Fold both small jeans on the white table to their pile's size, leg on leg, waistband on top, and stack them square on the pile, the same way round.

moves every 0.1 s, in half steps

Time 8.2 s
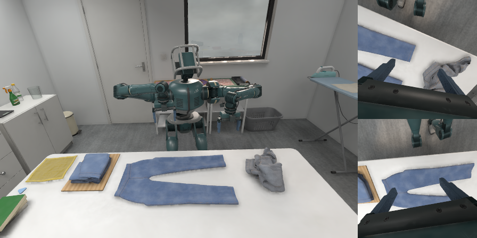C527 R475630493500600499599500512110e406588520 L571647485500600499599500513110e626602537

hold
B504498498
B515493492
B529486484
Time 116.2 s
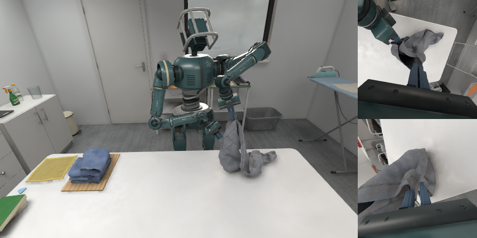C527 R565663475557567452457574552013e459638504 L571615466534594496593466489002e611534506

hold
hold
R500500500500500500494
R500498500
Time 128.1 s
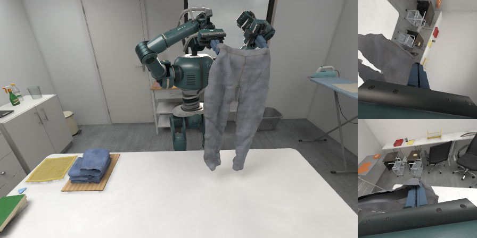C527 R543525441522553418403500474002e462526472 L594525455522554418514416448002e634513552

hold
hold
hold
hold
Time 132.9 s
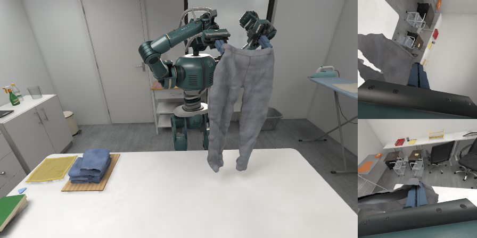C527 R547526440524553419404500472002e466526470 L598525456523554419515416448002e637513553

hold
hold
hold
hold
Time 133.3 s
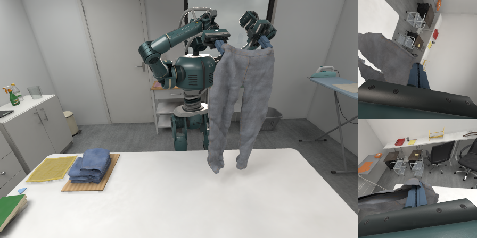C527 R547526440524553419404500472002e466526470 L598525456523554419515416448002e637513553

hold
hold
hold
hold
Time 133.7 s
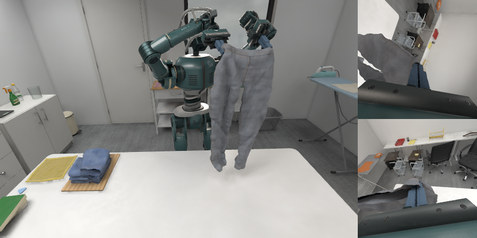C527 R547526440524553419404500472002e466526470 L598525456523554419515416448002e637513553

hold
hold
hold
hold
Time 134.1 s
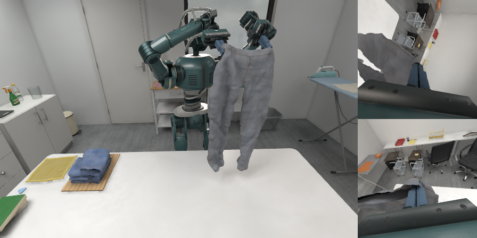C527 R547526440524553419404500472002e466526470 L598525456523554419515416448002e637513553

hold
hold
hold
hold
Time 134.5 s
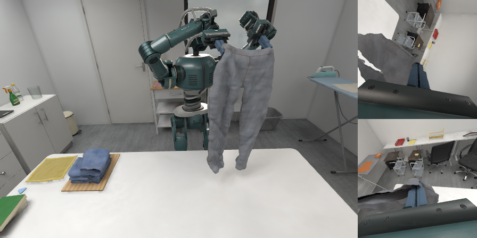C527 R547526440524553419404500472002e466526470 L598525456523554419515416448002e637513553

hold
hold
hold
hold
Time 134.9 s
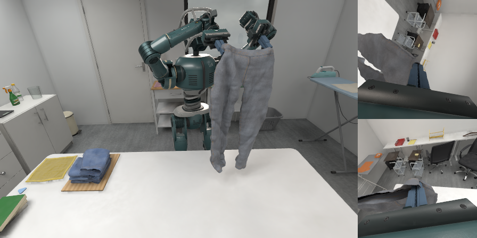C527 R547526440524553419404500472002e466526470 L598525456523554419515416448002e637513553

hold
hold
hold
hold
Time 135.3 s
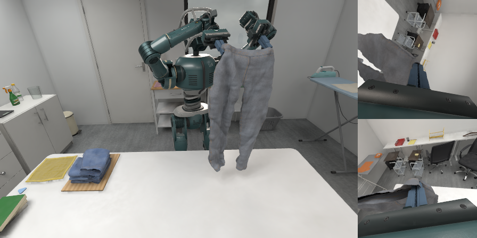C527 R547526440524553419404500472002e466526470 L598525456523554419515416448002e637513553

hold
hold
hold
hold
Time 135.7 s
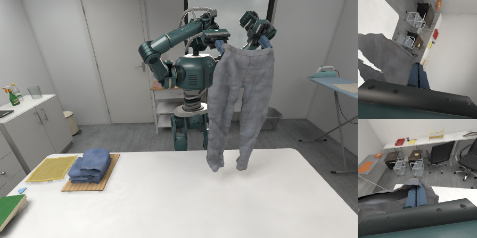C527 R547526440524553419404500472002e466526470 L598525456523554419515416448002e637513553

hold
hold
hold
hold
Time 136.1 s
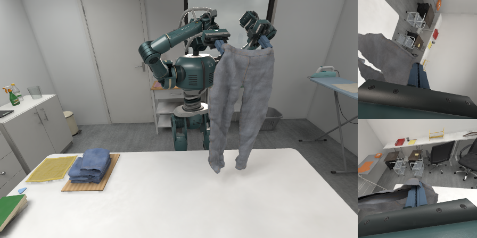C527 R547526440524553419404500472002e466526470 L598525456523554419515416448002e637513553

hold
hold
hold
hold
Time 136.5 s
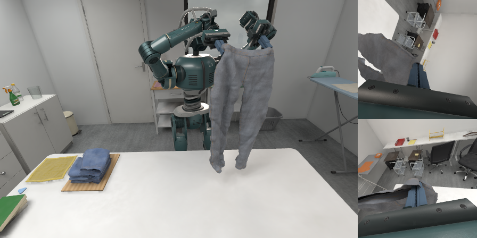C527 R547526440524553419404500472002e466526470 L598525456523554419515416448002e637513553

hold
hold
hold
hold
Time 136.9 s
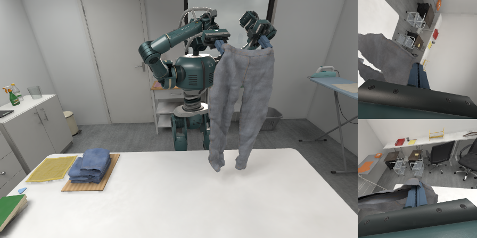C527 R547526440524553419404500472002e466526470 L598525456523554419515416448002e637513553

hold
hold
hold
hold
hold
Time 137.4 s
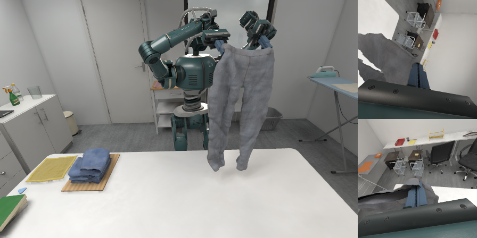C527 R547526440524553419404500472002e466526470 L598525456523554419515416448002e637513553

hold
hold
hold
hold
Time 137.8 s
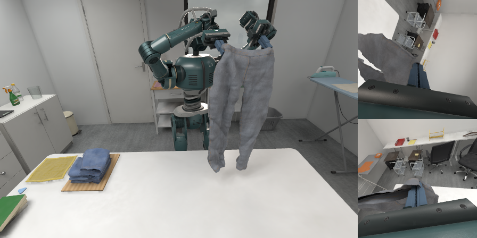C527 R547526440524553419404500472002e466526470 L598525456523554419515416448002e637513553

hold
hold
hold
hold
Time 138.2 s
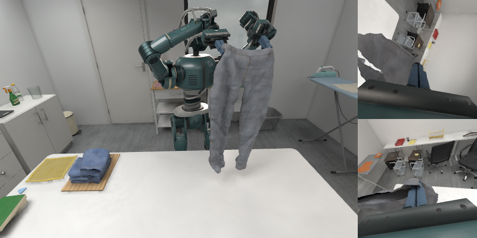C527 R547526440524553419404500472002e466526470 L598525456523554419515416448002e637513553

hold
hold
hold
B500502501
B501507503
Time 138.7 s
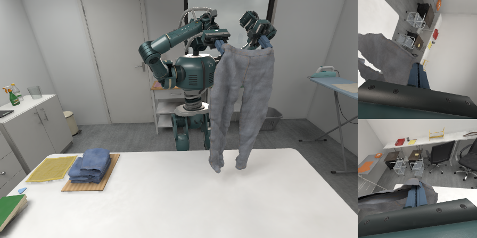C527 R548526441524553419404500472002e467526470 L599525456523554419515416448002e637513554

B502514505
B503521508
B504527510
B504531512
